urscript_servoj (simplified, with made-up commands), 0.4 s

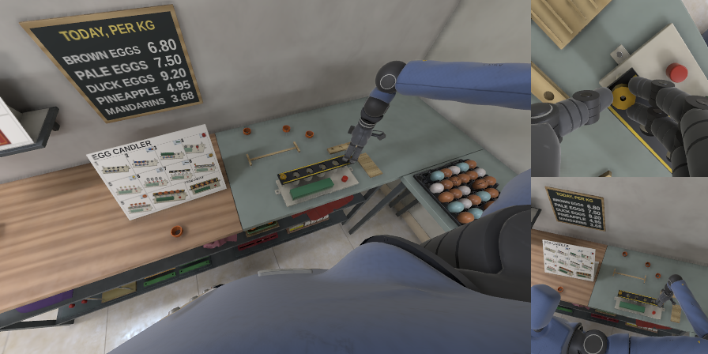R joints 90 74 -107 112 -74 -7 -15, 591 -538 97, 0 0 -100, -79 62 0, 15, tips 0 -18 175, 15 19 177, -15 19 177. Torso joints 807. Base. Head -14 56. Camera 123 -28 790, 54 -13 -83, -25 -97 -1
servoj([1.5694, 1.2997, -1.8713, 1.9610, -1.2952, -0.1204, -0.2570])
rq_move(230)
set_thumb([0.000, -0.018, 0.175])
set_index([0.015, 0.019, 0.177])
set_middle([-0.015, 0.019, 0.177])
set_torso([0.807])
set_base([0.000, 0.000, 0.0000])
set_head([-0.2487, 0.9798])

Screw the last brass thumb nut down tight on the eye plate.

servoj([1.5153, 1.3082, -1.8044, 1.9608, -1.3121, -0.1240, 0.5144])
rq_move(255)
set_thumb([0.000, -0.011, 0.173])
set_index([0.015, 0.012, 0.175])
set_middle([-0.015, 0.011, 0.174])
set_base([0.000, 0.000, 0.0002])
